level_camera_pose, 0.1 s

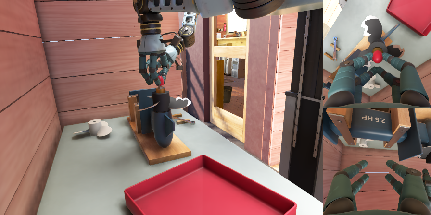R -50 113 894, -72 57 -39, 48 0 -88, 40, tips 19 -28 131, 19 28 131, -19 28 131, -19 -28 131. L -28 112 673, 1 100 0, -47 0 -89, 14, tips 19 16 130, 19 -14 130, -19 -5 130, -19 4 130. Base. Camera 355, -2 29 96, 100 7 0
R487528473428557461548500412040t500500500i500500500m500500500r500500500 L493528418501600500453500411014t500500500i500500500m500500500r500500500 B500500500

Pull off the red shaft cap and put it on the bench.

R487528474428557461548500412040 L493526418501600500454500411000t500473486i500539472m500536470r500465470
